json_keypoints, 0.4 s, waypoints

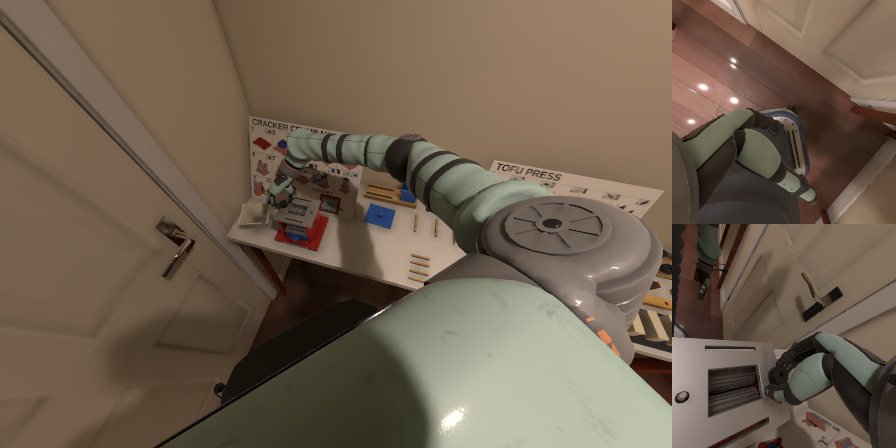R 521 -99 995, 0 -1 -100, 3 100 -1, 26, tips 12 20 105, 18 58 105, 4 58 105. L 161 205 618, 53 -68 -51, 27 -43 86, 81, tips 13 10 103, 18 -89 104, 3 -90 105. Base. Head -29 57. Camera 54 -34 1563, 47 -26 -84, -48 -88 0
{"right": {"points": [521.9, -98.0, 1115.0, 520.7, -122.3, 995.3, 522.2, -76.4, 994.8], "thumb": [12.4, 19.8, 104.5], "index": [17.5, 58.3, 105.3], "middle": [3.8, 58.4, 105.2]}, "left": {"points": [96.6, 285.9, 678.7, 174.0, 182.9, 660.9, 147.0, 226.5, 574.4], "thumb": [12.7, 10.4, 103.3], "index": [17.8, -89.1, 104.2], "middle": [3.4, -89.6, 105.2]}, "base": [0.0, 0.0, 0.000], "head": [-0.499, 0.999]}

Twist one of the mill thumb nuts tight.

{"right": {"points": [521.7, -97.7, 1115.0, 526.6, -117.6, 995.1, 515.9, -79.4, 994.9], "thumb": [12.3, 22.7, 104.5], "index": [17.5, 55.6, 105.3], "middle": [3.3, 53.0, 105.3]}, "left": {"points": [96.1, 286.7, 678.4, 173.2, 183.3, 661.1, 146.6, 227.0, 574.4], "thumb": [12.7, 10.3, 103.3]}}
